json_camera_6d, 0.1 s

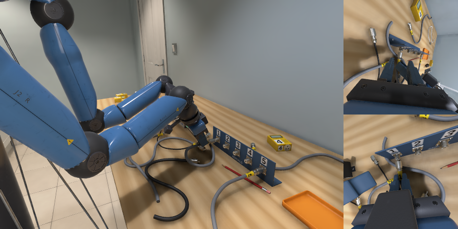R 116 100 774, 40 68 62, 39 48 -79, 10. L 106 38 816, 62 74 -25, 23 -47 -85, 36. Base. Camera 1262, -5 -94 -34
{"right": {"position": [0.116, 0.100, 0.774], "rotation": [0.831, -0.552, 0.073, 0.389, 0.482, -0.785], "gripper": 0.010}, "left": {"position": [0.106, 0.038, 0.816], "rotation": [0.748, -0.470, 0.469, 0.233, -0.475, -0.849], "gripper": 0.036}, "base": [0.000, 0.000, 0.000]}

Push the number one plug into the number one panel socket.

{"right": {"position": [0.123, 0.098, 0.777], "rotation": [0.828, -0.557, 0.068, 0.388, 0.482, -0.786], "gripper": 0.000}, "left": {"position": [0.106, 0.038, 0.816], "rotation": [0.748, -0.470, 0.469, 0.234, -0.475, -0.848], "gripper": 0.036}, "base": [0.000, 0.000, 0.000]}
